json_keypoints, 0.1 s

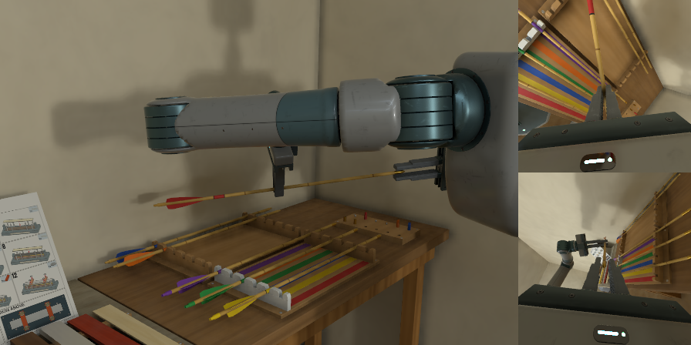R 541 -95 248, 24 97 -10, 18 -14 -97, 20. L 624 227 209, 42 -20 -89, 87 -18 45, 7. Base. Camera -620 803 581, 90 -38 -23, -39 -92 0
{"right": {"points": [511.5, -210.9, 259.5, 537.1, -92.3, 267.3, 544.1, -97.8, 228.8]}, "left": {"points": [574.3, 250.6, 315.6, 636.4, 224.7, 215.3, 612.4, 229.6, 202.9]}, "base": [0.0, 0.0, 0.000]}

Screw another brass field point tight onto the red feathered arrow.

{"right": {"points": [511.9, -211.3, 258.6, 526.7, -90.6, 260.6, 555.2, -100.2, 234.9]}, "left": {"points": [593.1, 245.6, 323.2, 632.9, 224.4, 211.6, 613.7, 228.7, 205.8]}, "base": [0.0, -0.1, 0.000]}
